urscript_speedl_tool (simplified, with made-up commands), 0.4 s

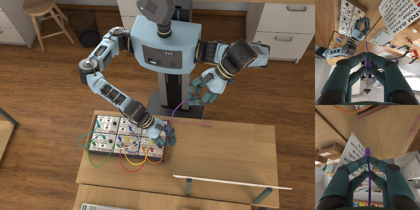R -34 1163 461, 59 74 -32, 47 0 88, 1, tips 19 -7 131, 19 10 132, -19 7 131, -19 -5 131. L 59 861 489, -62 74 -25, 37 0 -93, 0, tips 19 4 131, 19 -7 131, -19 -8 130, -19 11 131. Base. Camera 1383, -7 87 48, 100 8 0

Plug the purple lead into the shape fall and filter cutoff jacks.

right: speedl(in_tool([0.049, 0.008, -0.212, -0.07, 0.00, -0.05]), a=5)
right: rq_move(255)
right: set_thumb([0.000, 0.000, 0.000])
right: set_index([0.000, 0.000, 0.000])
right: set_middle([0.000, 0.000, 0.000])
right: set_ring([0.000, 0.000, 0.000])
left: speedl(in_tool([0.137, -0.049, 0.108, 0.16, -0.01, 0.19]), a=5)
left: rq_move(255)
left: set_thumb([0.000, 0.000, 0.000])
left: set_index([0.000, 0.000, 0.000])
left: set_middle([0.000, 0.000, 0.000])
left: set_ring([0.000, 0.000, 0.000])
set_base([0.000, 0.000, 0.000])
